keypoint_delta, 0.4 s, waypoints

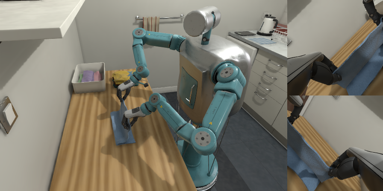R -136 655 918, -22 97 -9, -90 -24 -36, 0, tips 17 40 125, 22 53 126, 4 45 125. L -79 668 693, -24 97 -3, 97 24 10, 0, tips 16 -39 125, 21 -51 126, 4 -51 125. Base. Camera 772, 0 56 83, 100 0 0

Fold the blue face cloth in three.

R518523504507502504506503504t504542476i497471484m502488492 L517523505512503500503502499t505458475i497528484m501514492 B500500500
